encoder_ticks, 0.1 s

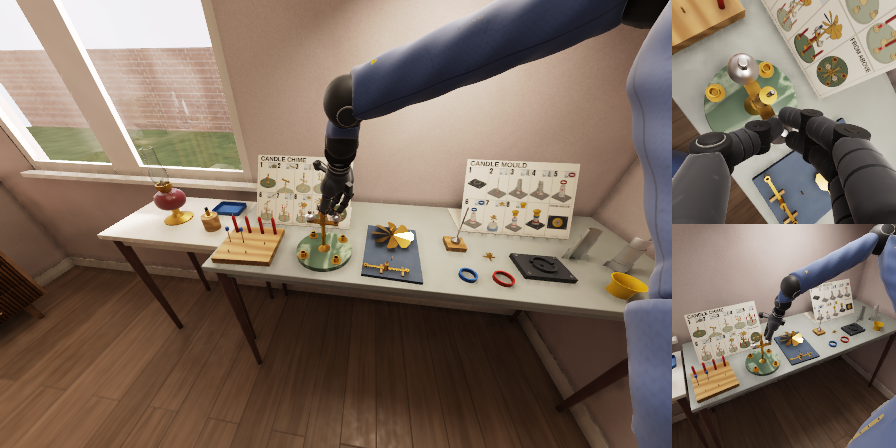R joints 133 27 -124 117 -59 4 -134, 774 -87 999, 41 2 -91, 60 -76 25, 0, tips 0 -12 176, 15 3 175, -15 12 178. Torso joints 541. Base. Head -7 34. Camera 144 -15 1375, 82 -10 -57, -12 -99 0
3559,2351,642,3377,1372,2094,523,0,0,-12,176,15,3,175,-15,12,178,541,0,0,2048,1967,2439

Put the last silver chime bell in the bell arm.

3554,2351,641,3378,1374,2088,523,0,0,-4,172,15,3,175,-15,0,173,541,0,0,2048,1967,2439
